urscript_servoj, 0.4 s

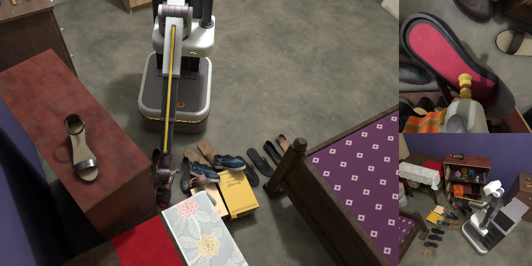R joints -1 53 216 175 0 -54 35, 747 7 146, 0 0 -100, 57 82 0, 0. Torso joints 360. Camera 1530 157 2079, -52 1 -85, -7 100 6
servoj([-0.0095, 0.9298, 0.216, 0.175, 0.0025, -0.9341, 0.6129])
rq_move(255)
set_torso([0.360])

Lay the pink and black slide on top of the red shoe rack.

servoj([-0.0096, 0.9261, 0.217, 0.176, 0.0027, -0.9305, 0.6128])
set_torso([0.404])
